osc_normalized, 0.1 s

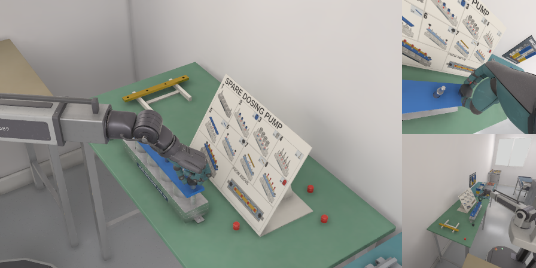R 617 -374 141, 0 2 -100, 88 -48 -1, 26, tips 12 26 121, 24 67 123, 6 67 122, -8 29 69, -16 30 60. Base. Camera 86 -1389 1220, 38 68 -63, 87 -49 -1

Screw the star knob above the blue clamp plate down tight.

[0.000, 0.000, 0.000, 0.006, -0.005, -0.315, 0.77, 0.000, 0.000, 0.000, 0.000, 0.000, 0.000, 0.000, 0.000, 0.000, 0.000, -0.002, -0.008, -0.001, 0.006, -0.010, 0.000, 0.000, 0.000]
